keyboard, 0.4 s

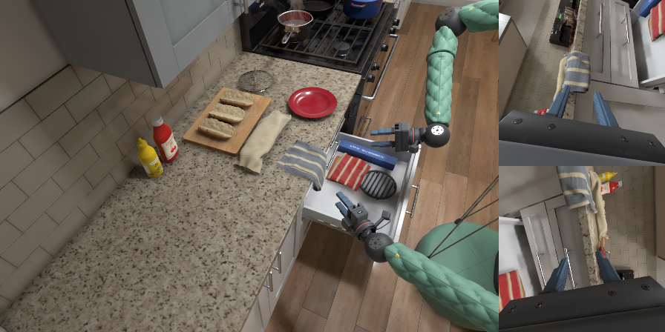R 407 923 879, -94 24 25, -24 -97 6, 50. L 234 951 622, -38 13 92, 6 99 -11, 44. Base. Camera 1366, -6 76 64, 100 8 0

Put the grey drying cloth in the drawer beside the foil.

R> a41 r5 s34 i1 q3 j2 L> a38 r1 s19 i2 e6 j1
